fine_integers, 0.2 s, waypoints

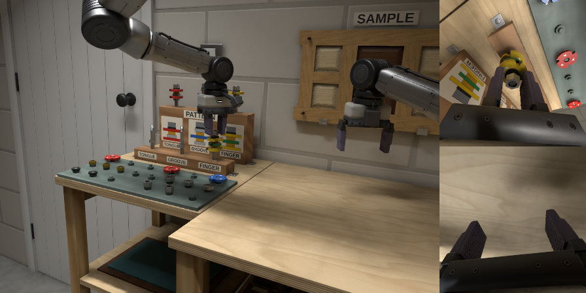R 250 -99 129, 0 0 -100, 0 -100 0, 94. L 388 279 125, 0 0 -100, -48 88 0, 28. Base. Camera -631 189 325, 97 7 -24, 8 -100 3
25042,-9921,12914,31416,1,0,9400,38784,27930,12509,-7744,30446,25,2820,0,0,0

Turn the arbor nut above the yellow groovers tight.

25043,-9922,12902,31415,1,-2,9400,38792,27908,12536,-13660,28294,25,2820,12,18,-12
